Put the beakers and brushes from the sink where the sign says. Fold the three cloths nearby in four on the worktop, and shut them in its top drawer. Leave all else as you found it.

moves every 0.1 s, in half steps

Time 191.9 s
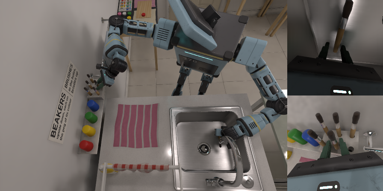C563 R411712376422557475470500595027e447676466 L614807319504597526401500515037e679733338

hold
L500500500500500500495
hold
L500500500500500500495
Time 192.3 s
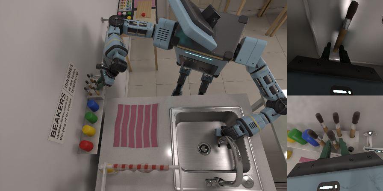C563 R411712376422557475470500595027e447676466 L614807319504597526401500515027e679733338

hold
L500500500500500500495
hold
L500500500500500500495
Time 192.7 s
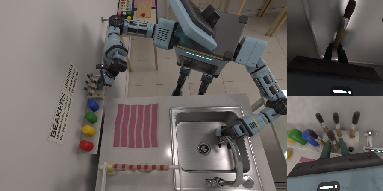C563 R411712376422557475470500595027e447676466 L614807319504597526401500515017e679733338

hold
hold
L500500500500500500495
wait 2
R511494504 L496484499
R525488507 L490466500498502502500
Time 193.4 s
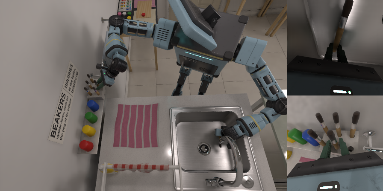C563 R411712376422557475470500595027e447676467 L614807319504597526401500515015e679732337

R540482513 L472454498491508506500
R550480515500500500503e501500506 L451452498485514511500
R553478509500494500500 L435454497483518513500
R553482499500486502503 L431458496481520514500
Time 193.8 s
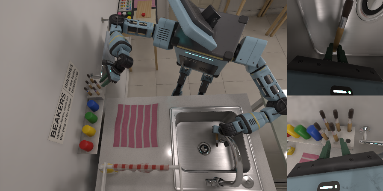C563 R421708379422557475469500595030e448675468 L606798319500598518403496522015e677731335

R556482487499478504500 L435458497482522517500e481490486
R556486479499470504503 L443458500486524517500
R556488475499466504500 L450458504490526518500
R556490475499468504503 L456460505492526519500
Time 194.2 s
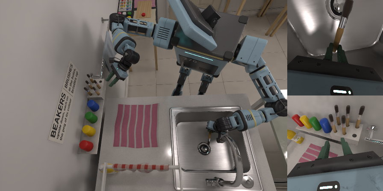C563 R434704375428554458449500586036e448675471 L592787318489599506410487542015e673729333

R556488475499468506500 L458460505494526517500
R556486475499466506503 L460460506494528517500
R556488477499466504500 L460460506492528517500
R556488477497466503503 L460460506492528517500
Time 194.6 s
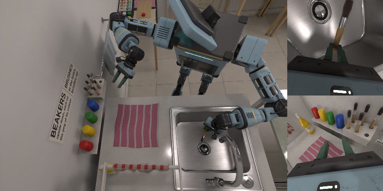C563 R446701370438551441430498571042e448674472 L583779319477597504423479560015e672727332

R558488476497466503500 L458458505494528517500
R558488476499468504500 L458458505494526517500
R558492478499466506500e500504500 L458458505494526517500
R558496479499466506500e498510502 L460460506494528517500
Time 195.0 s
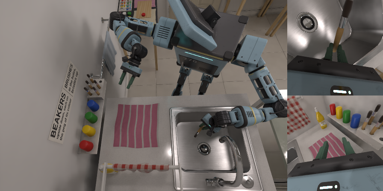C563 R459698365453548426415496552045e448674473 L574769321466594505440474575015e669726330

R557500481499466504500 L460460506492528517500
R557502481499466504500 L460458508492528519500
R557502481497466503500 L461458508492526519500
R557504481497466503500 L463460509494526519500
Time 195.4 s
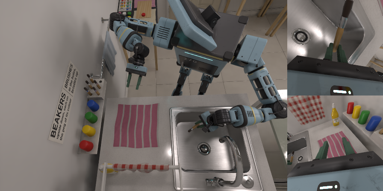C563 R472698361471546416405493529045e448675473 L566760322456589508460473588015e666726328

R557504481499468506500 L465460511493524521500e493492496
R559504484499468506500 L469460512492524521500
R559504484499466504500 L471462512492524521500
R559504484499466504500 L468462514493524523500
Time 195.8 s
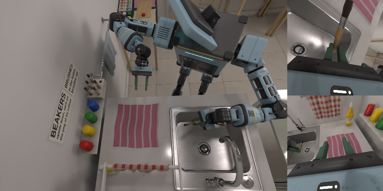C563 R484699357491544411401490505045e448674471 L559752325444582512482474595015e664725328

R559504484499466504500e497500485 L469460512493524523500
R558504486499466504500 L469460512493524521500
R556504485497466503500 L468460514492524521500
R556502485497466505500 L470460514491524523500
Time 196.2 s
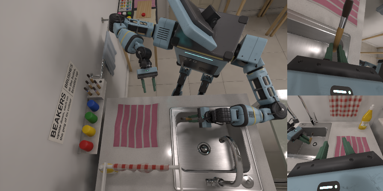C563 R497700354512543411403486480045e448673467 L552743328435573518503478598015e661725327

R558504488499468506500 L470460514493524523500
R556502487499468504500 L470460514493524521500
R545502489499474504500 L470460514492522521500
R532502493500482502500 L470460514491522523500
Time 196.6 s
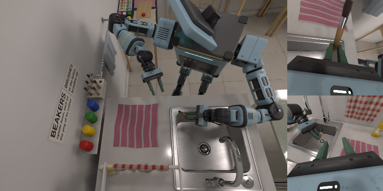C563 R508700351530543415410482459045e450669461 L546734330427564526523487596015e657727326

R517502497500490500500 L464460517493522523500
L455458517493520525500
L447458519490518527500
L442458522490516527500e454506496
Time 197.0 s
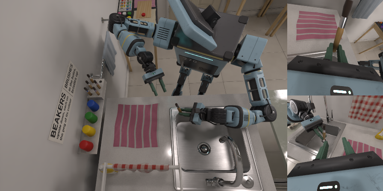C563 R511700350534543416412482455045e450668460 L538726334422553534538497593015e649729326

L440458524492514529500
L440458522492514529500
L440458522492514529500
L442458521492514527500
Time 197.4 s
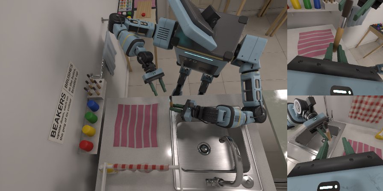C563 R511700350534543416412482455045e450668460 L523716339417537541548514586015e638731326

L453466519493512523500
L467476513495508515500
L482488506496504507500
hold
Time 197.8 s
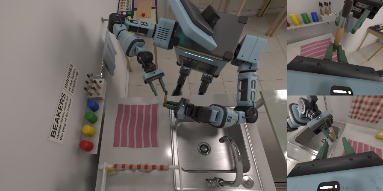C563 R510700351534543416412482455045e450668460 L515711342415529545552524582015e629732327

hold
hold
R509504488
R520506474502498502500
